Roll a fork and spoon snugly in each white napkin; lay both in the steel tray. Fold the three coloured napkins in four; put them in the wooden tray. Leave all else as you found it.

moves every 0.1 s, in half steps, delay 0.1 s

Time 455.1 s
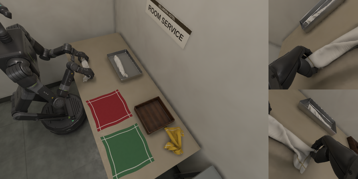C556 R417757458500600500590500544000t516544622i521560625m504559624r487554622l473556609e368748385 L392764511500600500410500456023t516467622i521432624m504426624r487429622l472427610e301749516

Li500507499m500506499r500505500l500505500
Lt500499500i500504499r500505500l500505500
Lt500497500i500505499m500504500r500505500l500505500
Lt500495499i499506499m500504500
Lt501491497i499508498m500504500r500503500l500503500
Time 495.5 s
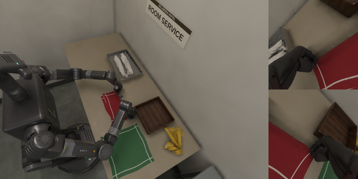C556 R509762364469594485584534542000t517546622i521558626m504553624r487550622l472552609e472721290 L482762421469594485416466459000t518453622i522441625m504446624r488447622l473445610e400722435

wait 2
Lm500505498
L498496499i500520492
hold
Lr500501500l500501500
L498498501
hold
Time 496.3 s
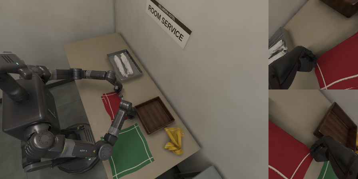C556 R509762364469594485584534542000t517546622i521558626m504553624r487550622l472552609e472721290 L482762421470594485416466459000t520451621i524440626m504449622r488448622l473446610e400722435

R498496499t502519490i499483493m500496498r500501500l500501500 Lt498484492i496517494m501500500r500499500l500499500
Rt500505498i499492497m500501500r500505500l500505500 L498496499t497498499i497510497m500496502r500496500l500496500
Rt499492502i500499499m500504501r500508500l500506500 Lt496510503i498504499m500493503r500494500l500495500
Rt498489502i499500499m500505501l500506500 Lt496513503i500503499m499492503l500495500
Rt498488502m500505501l500504500 Lt496514503m500492503
Rm500504501l500503500 Lm500497501
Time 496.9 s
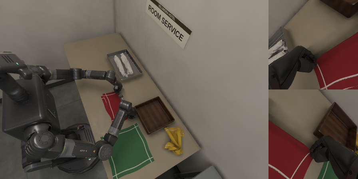C556 R509762364469594485584534542001t516540623i521557625m504556624r487557622l472558609e472721290 L482762421470594485416466459001t517459624i521442625m504444625r488443622l473441610e400722436

R500496500t500494500i500505500m500505500r500505500l500506500 L500496500t499506500i500495500m500496500r500495500l500495500
R500492500t500499500i500503500m500502500r500503500l500503500 L500494500t500500499i500498500m500500499r500498500l500498500
R498490499t501495500i500507500m500506500r500507500l500507500 L499490498t500504500i500493501m500495500r500494500l500494500
R498488499t500498500i500502500m500502500r500502500l500502500 L498488499t500501500i500498500m500498500r500498500l500498500
R498484499t500493500i500507500m500507500r500507500l500507500e508490498 L498484499t500507500i500493500m500493500r500493500l500493500e504490507
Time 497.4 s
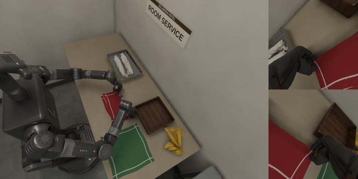C556 R509761364469594485584534542015t515532624i521562625m504562625r487562622l472564609e472721290 L482761421469594485416466459013t515467624i521439625m504439625r488439622l473437610e400722436

R498480501t500494500i500506500m500506500r500506500l500506500 L498480501t500507500i500494500m500493500r500493500l500493500
R498476499503496495500r500505500 L492472500504500493500
R495476497508488490500 L485466498508500485500
R493476498509484487500 L475468499511500480500
R493476496509482487500 L468472498511500478500
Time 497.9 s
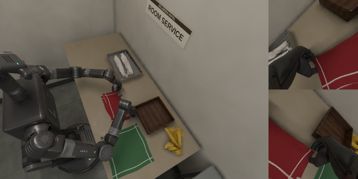C556 R509756364473595486584530545030t515524624i521569625m504570625r487570622l472572609e473720287 L481755421475596488414472458029t515475624i521431626m504430625r488430622l472428610e398721438

R493476498511484487500 L464480497509500479500
R495476497511484489500 L460486497509500481500
R493478498509482489500 L457494495511500480500
R491478496509482487500 L457498495511500478500
R489478497509484487500 L457502493511500478500
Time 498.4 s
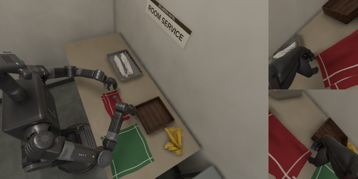C556 R508751363486599491578516560031t515524624i521570625m504570625r487570622l472572609e473720280 L472751421493600497411493456030t515476624i521431626m504430625r488430622l472428610e384724443

R486478495511484487500 L456504491511500480500
R485484498509484489500 L462506492510500483500
R485490498508486490500 L469506492508500483500
R487492499506490492500 L477506492505500488500
R489496499505494495500 L481504493504502491500
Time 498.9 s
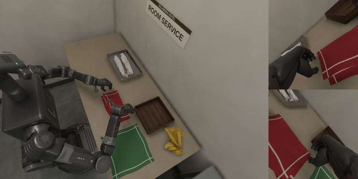C556 R506746363498600498570503572031t515524624i521570625m504570625r487570622l472572609e471721274 L463752420511599506411513456030t515476624i521431626m504430625r488430622l472428610e369727445

R494498500 L491500496
R496498499500498500500 L496500499
hold
hold
L498504499m500501500r500501500l500501500
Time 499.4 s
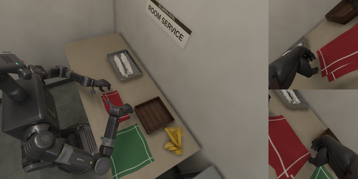C556 R504746363500600500567500574031t515524624i521570625m504570625r487570622l472572609e471721272 L461753419515599508411517457030t515476624i521431626m504430625r488430622l472428610e365728445

L495510497501500498500
L492522494503498495500
L492530492502498493500
L492534494502500493500e480508495
L495534497505500495500e481504497
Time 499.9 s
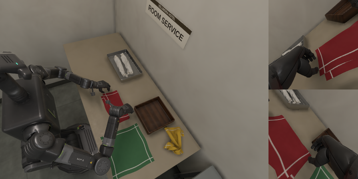C556 R504746363500600500567500574031t515524624i521570625m504570625r487570622l472572609e471721272 L460757418518598509412520457030t515476624i521431626m504431625r488431622l472429610e363730444

L498524499503500495500e486504495
L497514497
L498508499
hold
L500500500502500499500
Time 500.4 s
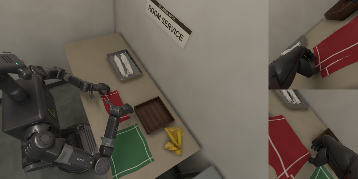C556 R504746363500600500567500574031t515524624i521570625m504570625r487570622l472572609e471721272 L459763417521597510413524457030t515476624i521431626m504431625r488431622l472429610e359731443

Lt501500500
hold
Lt501499500
hold
L500500500498500499500
hold
L500500500500500500500
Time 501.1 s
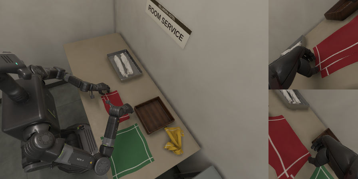C556 R504746363500600500567500574031t515524624i521570625m504570625r487570622l472572609e471721272 L459763418522597510413524457029t515475624i521431626m504431625r488431622l472429610e359731443

hold
Lt500501500
R500500500 L498500499
hold
L495500495
L494502493
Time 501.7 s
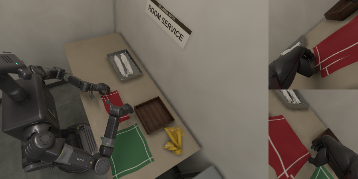C556 R504746363500600500567500574031t515524624i521570625m504570625r487570622l472572609e470721272 L459763417522597510413524457028t515474624i521431626m504431625r488431622l472429610e359731443

L493502491t500502501
L493502489t500503501
L492502488t500504501
L492502486t500505501
L492502486t500506501
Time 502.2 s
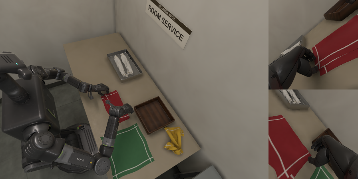C556 R504746363500600500567500574031t515524624i521570625m504570625r487570622l472572609e470721272 L457763415522597511413524457026t515472624i521431626m504431625r488431622l472429610e358732442

L494502485t500507501
L494504487
L494504487t501507501
L495504489t501508501
hold
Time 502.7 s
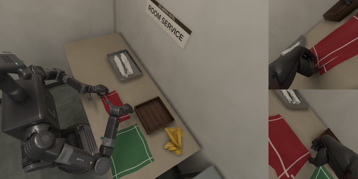C556 R504746363500600500567500574031t515524624i521570625m504570625r487570622l472572609e470721272 L456763413522597511413524457027t514473624i521431626m504431625r488431622l472429610e358733441

L496504495
Lt502508502
hold
Lt502508502
L499504496t502509501
L499498496
R500498500t500499500i500501500r500501500 L498490499500502500500t502509501
R499498504500496500500 L498486499500506500500
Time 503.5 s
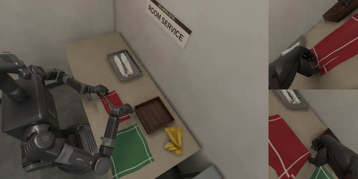C556 R504746363500600500567500574031t515524624i521570625m504570625r487570622l472572609e470721272 L456763412522597510413524457031t515477625i521431626m504431625r488431622l472429610e359733440

R498496509502490499500 L500482500501512502500t500501500m500499500r500499500l500499500
R497496511502484499500 L501478498501520504500t499495499
R497498513500482500500m500501500l500501500 L503474495501526504500t499494499i500499500
R497500518500478500500 L502472491501530504500t499495499
R494500522500474500500t500499500r500501500 L505470486501534504500
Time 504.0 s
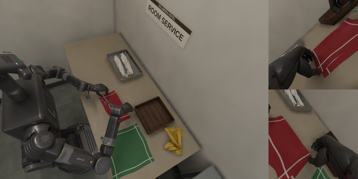C556 R504746366500600500560500580032t515523624i521570625m504570625r487571622l472572609e471720273 L456759411521598508407522470033t516479625i521431626m504430625r488430622l472428610e359729445

R494500522500472500500 L507472481502536506500
R494498522502472499500 L508476477502538506500m500499500r500499500l500499500
R493500521502474499500 L510480475502538506500
R493500521502474499500i500501500m500501500l500501500 L511482472502538506500t500501500i500499500
R491500521500472500500 L511486472502536506500
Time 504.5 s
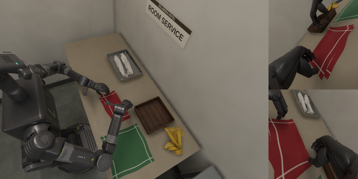C556 R503746372500600501538499592033t515523624i521570625m504571625r487572622l472573609e473719276 L458752406518598503402518502032t515476624i521430626m504430625r488429622l472427610e362721452

R491502521500472500500 L512488470501536504500
R491502521500472500500 L512490470501536504500e532476512
R491502521502472499500 L512494470502536506500i500499500m500499500r500499500l500499500
R491504521502474499500 L512496470502536506500
R491504521500474500500t500499500i500501500m500501500r500501500l500501500 L514496467500538506500t500501500
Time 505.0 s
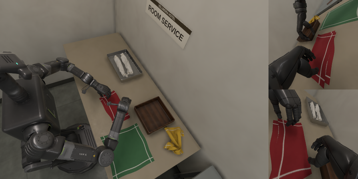C556 R501747378500600501514499599034t515523624i521571625m504572625r487572622l472574609e475717282 L461750399513599500407512534033t515477624i521429626m504429625r488429622l472427610e371715455

R491504519500474500500 L514498469500536506500
R491504519502472499500 L514500469502536506500l500499500
R489504520502472499500 L512502468502538506500
R491504519500472500500t501499500 L512502470502538506500i500499500m500499500r500499500
R489506520500474500500 L514502469501536504500
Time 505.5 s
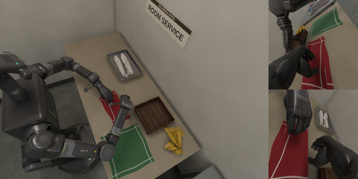C556 R499749383500600502489498599036t514522624i521572625m504572625r487573622l472575609e476716289 L465750390507600498423507564035t515478624i521428626m504428625r488428622l472426610e382712454

R490506517500474500500r500501500 L514504469501536504500t500501500
R490506517500474500500 L512506470502534506500
R490508517500478500500t500499500i500501500m500501500l500501500 L513508472502530506500l500499500
R490508515502486499500 L512508474501518502500
R491506513 L509506479502506499500t500501500i500499500m500499500r500499500
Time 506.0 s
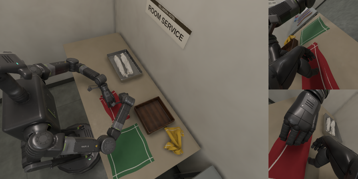C556 R496751389499600501466498594037t515521624i521572625m504573625r487574622l472575609e476714297 L468752383501600497447503585036t515479624i521427626m504427626r488427622l472425610e393711449

R494504508500500500500 L504504484
R493502506 L503502487
hold
hold
R500498500 L500500500
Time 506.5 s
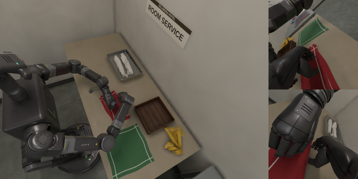C556 R495753391499600502464498593038t515521624i521573625m504573625r487574622l472575609e475715299 L470754379501600498449502586038t515479624i521427626m504427626r488426622l472425610e397712446

hold
R498500499 L499500498
R496512499 L498510499500498500500
R494524500500498500500 L498522501
R490532503500494500500 L498530501500496500500
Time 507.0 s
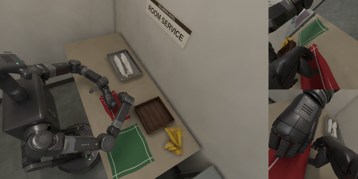C556 R495754391499600502464498593038t515521624i521573625m504573625r487574622l472575609e475715299 L470755379501600498449502586038t515480624i521427626m504427626r488426622l472425610e396713446

R490534501500494500500 L500530500499496498500
R492532500500496500500 L498530501499496498500
R494528500500496500500 L498526501500496500500
R496518501 L498516501
hold
